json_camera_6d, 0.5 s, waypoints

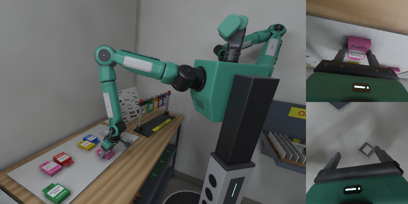R 605 -263 1139, 64 46 62, -73 62 29, 110. L -281 304 862, -44 79 43, -41 25 -88, 64. Base. Camera 608, 9 -95 -31
{"right": {"position": [0.605, -0.263, 1.139], "rotation": [0.246, 0.639, -0.729, -0.731, 0.616, 0.294], "gripper": 0.110}, "left": {"position": [-0.281, 0.304, 0.862], "rotation": [0.801, 0.560, -0.211, -0.408, 0.255, -0.877], "gripper": 0.064}, "base": [0.000, 0.000, 0.000]}

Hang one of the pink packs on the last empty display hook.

{"right": {"position": [0.605, -0.263, 1.139], "rotation": [0.246, 0.640, -0.728, -0.731, 0.615, 0.294], "gripper": 0.110}, "left": {"position": [-0.281, 0.305, 0.862], "rotation": [0.798, 0.565, -0.208, -0.409, 0.254, -0.877], "gripper": 0.062}, "base": [0.000, 0.000, 0.000]}
